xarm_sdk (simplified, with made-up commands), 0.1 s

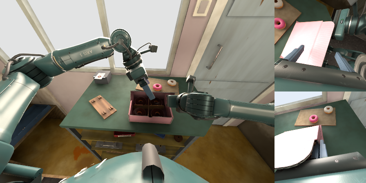R 455 -135 147, 74 4 -67, 8 -100 3, 2. L 423 -6 233, -2 -49 -87, -98 -18 12, 104. Base. Head 6 41. Camera 113 10 483, 75 9 -66, 11 -99 0
right.set_servo_cartesian([455.1, -135.2, 147.2, 177.6, -47.7, 6.1])
right.set_gripper_position(14)
left.set_servo_cartesian([423.1, -5.7, 232.7, 172.0, -28.5, -75.9])
left.set_gripper_position(806)
base.move(0.0, 0.0, 0.0)
head.move(6.5, 41.2)

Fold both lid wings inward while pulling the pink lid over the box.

right.set_servo_cartesian([455.6, -135.3, 146.9, 178.0, -47.7, 5.9])
right.set_gripper_position(0)
left.set_servo_cartesian([427.2, -21.6, 223.5, 169.9, -29.1, -80.5])
base.move(0.0, -0.1, 0.0)
head.move(6.4, 41.2)
